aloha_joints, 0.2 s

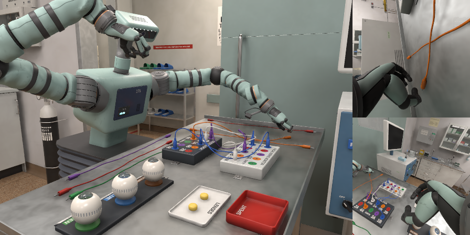R joints 112 113 -47 124 -83 88 -145, 380 -240 1191, 0 50 -87, 100 -1 0, 10, tips 14 23 90, 15 56 91, 5 36 63. L joints 93 71 -85 90 61 -49 25, 700 315 895, 41 50 -76, -77 64 0, 10, tips 15 -23 91, 15 -56 92, 5 -37 62. Torso joints 156. Base. Camera 894 -865 1194, -52 83 -21, 85 53 0
[1.630, 1.243, -1.485, 1.575, 1.073, -0.855, 0.429, 0.13, 0.015, -0.023, 0.091, 0.015, -0.056, 0.092, 0.005, -0.037, 0.062, 1.949, 1.972, -0.823, 2.159, -1.450, 1.542, -2.526, 0.13, 0.014, 0.023, 0.090, 0.015, 0.056, 0.091, 0.005, 0.036, 0.063, 0.156, 0.000, 0.000, 0.000]

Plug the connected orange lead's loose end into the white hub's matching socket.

[1.564, 1.219, -1.471, 1.598, 0.862, -0.876, 0.540, 0.13, 0.015, -0.024, 0.091, 0.015, -0.056, 0.092, 0.005, -0.036, 0.062, 1.949, 1.972, -0.823, 2.159, -1.451, 1.542, -2.526, 0.12, 0.014, 0.023, 0.090, 0.014, 0.056, 0.092, 0.005, 0.036, 0.062, 0.156, 0.000, 0.000, 0.000]
